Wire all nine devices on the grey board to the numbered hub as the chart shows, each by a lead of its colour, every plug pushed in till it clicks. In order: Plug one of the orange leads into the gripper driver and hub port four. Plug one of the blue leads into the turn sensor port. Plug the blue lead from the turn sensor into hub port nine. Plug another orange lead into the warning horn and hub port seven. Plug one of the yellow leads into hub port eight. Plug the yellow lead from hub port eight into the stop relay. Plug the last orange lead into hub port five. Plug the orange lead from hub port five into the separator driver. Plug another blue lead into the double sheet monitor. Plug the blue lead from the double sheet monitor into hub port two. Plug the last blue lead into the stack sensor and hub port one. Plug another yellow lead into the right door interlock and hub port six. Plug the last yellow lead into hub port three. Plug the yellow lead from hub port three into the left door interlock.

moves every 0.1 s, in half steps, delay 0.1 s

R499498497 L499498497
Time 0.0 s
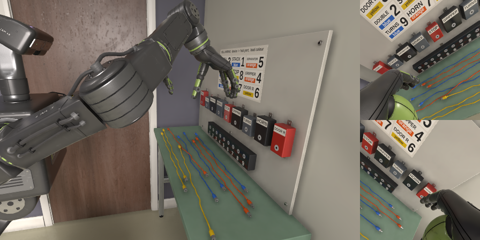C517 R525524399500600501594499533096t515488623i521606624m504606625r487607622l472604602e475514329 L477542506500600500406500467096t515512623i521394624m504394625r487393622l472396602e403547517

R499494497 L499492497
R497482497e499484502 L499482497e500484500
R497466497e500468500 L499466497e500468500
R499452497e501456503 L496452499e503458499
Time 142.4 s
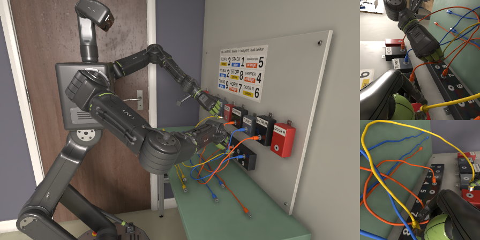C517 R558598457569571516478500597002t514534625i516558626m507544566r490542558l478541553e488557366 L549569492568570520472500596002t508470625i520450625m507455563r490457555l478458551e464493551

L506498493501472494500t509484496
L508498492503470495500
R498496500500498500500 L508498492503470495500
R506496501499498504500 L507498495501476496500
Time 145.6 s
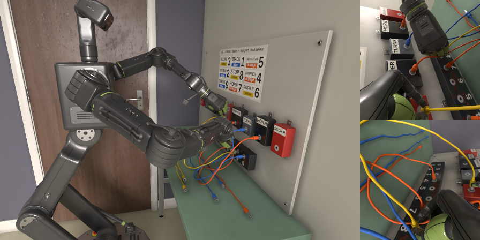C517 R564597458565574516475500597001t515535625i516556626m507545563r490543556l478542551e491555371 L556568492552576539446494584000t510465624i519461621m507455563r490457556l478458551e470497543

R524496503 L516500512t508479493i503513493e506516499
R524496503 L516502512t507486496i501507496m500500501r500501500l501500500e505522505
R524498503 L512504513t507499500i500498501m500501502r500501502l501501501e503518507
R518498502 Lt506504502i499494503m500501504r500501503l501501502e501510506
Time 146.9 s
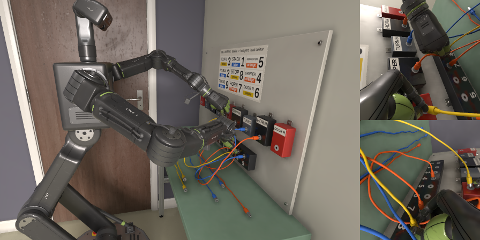C517 R566597459565574517475500597000t518535625i516556626m507545563r490543556l478542551e493556373 L558568492553576539446495584000t508456621i519463620m506456569r490459560l478460555e470501544

Rt498506497i501497497m500500504r500497504l502497503 Lt505513503i500480506m500500504r500501503l501500502
Rt497495499i499508499m500498508r500498508l501498507 Lt504516503i499472506m500500506r500502503l500500502
Rt497493500i499510500m499499509r500499507 Li499476505r500500502
Rt497493500i499509501l500500504 Lt502507501i498482501r500500503l500500502
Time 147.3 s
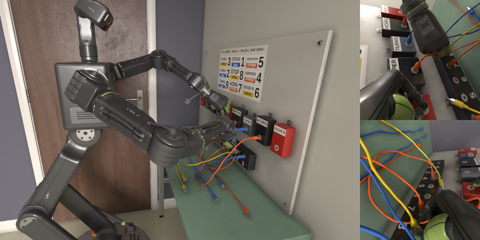C517 R566597459565574516476500597002t517534624i516558625m507544567r490540561l479539555e492556373 L558568492553576539446495584000t511465623i519449626m507456572r490461562l479460557e470500544

Rt499496500i500505501m500500502r500500502l500500502 Lt501502500i498494499r500499503
Rt500499500i500501500m500500501 Lt501501500i498498499r500499504
Rt500501500i500499500r500500501 Li498499499r499498504l500500501
Lt501500501i498499500r499498504
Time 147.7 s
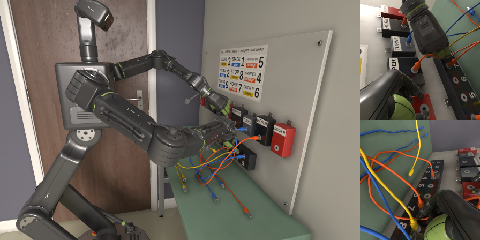C517 R566597459566574516476500597012t515527624i515566625m506543573r490540565l478539559e492556373 L558568492552576539446495584011t513472624i517435626m507456574r490461564l478460559e470500544

hold
Lt501500500i497498500
Lt501500500r500500499
hold
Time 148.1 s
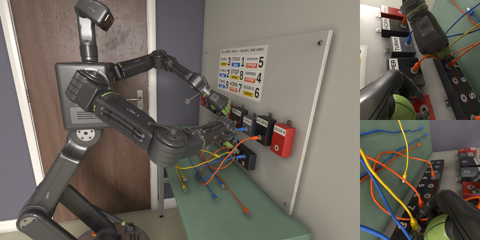C517 R566597459566574516476500597011t515528624i515566626m506543574r490540566l478539559e492556373 L558568492552576539446494584010t514472625i516436625m507456574r490459568l478460559e470500544

Li498497501
Li498496501r500501499
hold
hold
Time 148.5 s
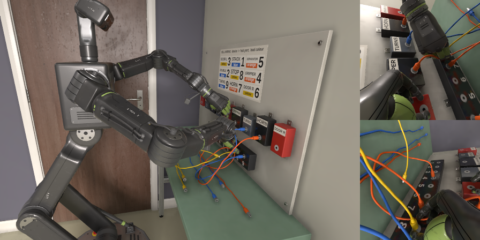C517 R566597459565574516476500597011t515528624i515566626m506543574r490540566l478539559e492556373 L558568492552576539446494584010t515472624i515436625m507456574r490459567l478460559e470500544

Li498495501
hold
R498496502
R494496501 L495496503
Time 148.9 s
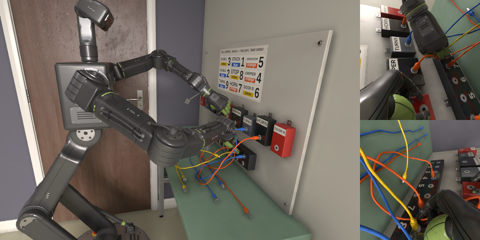C517 R566597459565574516476500597011t515528624i515566626m506543574r490540566l478539559e492556373 L558568492552576539446494584011t515472624i515436625m507456574r490460567l478460559e470500544

R488492497 L489492502i498494501
R479488495 L480486498
R468480495 L473482494
R452472494 L472492496i500502500
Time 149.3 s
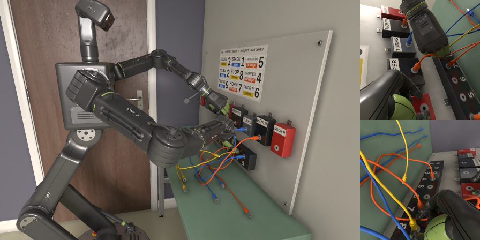C517 R564596458565574516476500597011t515528624i515566626m506543574r490540566l478539559e492555371 L556567492552576539445494584013t515472624i514431626m507456575r490460567l478460559e469499545

R437466488500502500500 L478502499i501504499
R421458485502510500500 L479512502
R411454485502518500500 L479516502
R415456487500528500500m500501501 L475520501
